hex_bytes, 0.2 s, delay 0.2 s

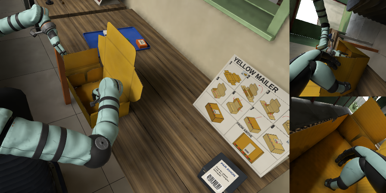R -120 760 688, 0 100 0, -53 0 85, 45, tips 13 10 104, 17 68 105, 3 68 105. L -299 636 873, 51 86 -1, -41 25 88, 44, tips 13 -11 104, 18 -68 105, 3 -67 105. Base. Camera 776, 8 70 71, 99 -12 0

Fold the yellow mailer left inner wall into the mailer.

80080080080080080068880080080080080080080080080079069790C7C59737956F4800800800800800800800800800800800800
